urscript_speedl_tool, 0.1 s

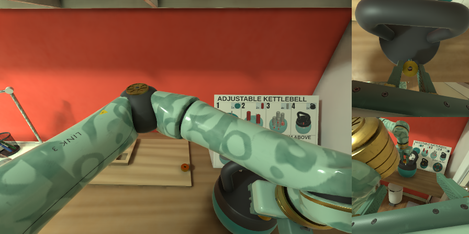R 322 220 -218, -23 19 96, 89 -35 28, 110. L 194 339 172, 7 93 37, 98 0 -20, 31. Base. Head 22 31. Camera 502, 0 52 86, 100 0 0

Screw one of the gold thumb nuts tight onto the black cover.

speedl(in_tool([0.000, 0.000, 0.000, 0.00, 0.00, 0.00]), a=5) # right
rq_move(0) # right
speedl(in_tool([0.034, -0.004, 0.036, 0.00, 0.00, 0.00]), a=5) # left
rq_move(221) # left
set_base([0.000, 0.000, 0.00])
set_head([0.00, 0.00])
